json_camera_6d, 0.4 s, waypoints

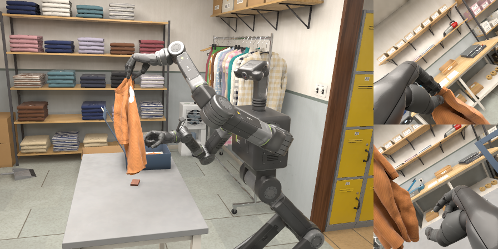R -182 94 1480, -39 46 -79, -91 -35 24, 21, tips 15 22 124, 15 71 125, 6 44 74, -10 40 66, -21 39 60. L -232 -199 1284, -60 77 24, 80 59 10, 0, tips 15 -36 124, 22 -51 126, 4 -51 127, -12 -47 122, -27 -49 110. Base. Camera 713, 4 -97 -26
{"right": {"position": [-0.182, 0.094, 1.480], "rotation": [0.166, -0.813, -0.558, -0.905, -0.350, 0.241], "gripper": 0.021, "thumb": [0.015, 0.022, 0.124], "index": [0.015, 0.071, 0.125], "middle": [0.006, 0.044, 0.074], "ring": [-0.010, 0.040, 0.066], "little": [-0.021, 0.039, 0.060]}, "left": {"position": [-0.232, -0.199, 1.284], "rotation": [0.068, -0.252, 0.965, 0.801, 0.591, 0.098], "gripper": 0.000, "thumb": [0.015, -0.036, 0.124], "index": [0.022, -0.051, 0.126], "middle": [0.004, -0.051, 0.127], "ring": [-0.012, -0.047, 0.122], "little": [-0.027, -0.049, 0.110]}, "base": [0.000, 0.000, 0.000]}

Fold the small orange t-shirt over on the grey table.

{"right": {"position": [-0.181, 0.116, 1.467], "rotation": [0.048, -0.887, -0.459, -0.912, -0.226, 0.341], "gripper": 0.021, "thumb": [0.015, 0.021, 0.124], "index": [0.016, 0.072, 0.125], "middle": [0.006, 0.044, 0.075], "ring": [-0.010, 0.040, 0.066], "little": [-0.021, 0.039, 0.060]}, "left": {"position": [-0.237, -0.205, 1.292], "rotation": [0.069, -0.261, 0.963, 0.802, 0.588, 0.102], "gripper": 0.000, "thumb": [0.021, -0.081, 0.098], "index": [0.018, -0.025, 0.112], "middle": [0.006, -0.037, 0.118], "ring": [-0.012, -0.048, 0.122], "little": [-0.027, -0.050, 0.110]}, "base": [0.000, -0.001, -0.001]}
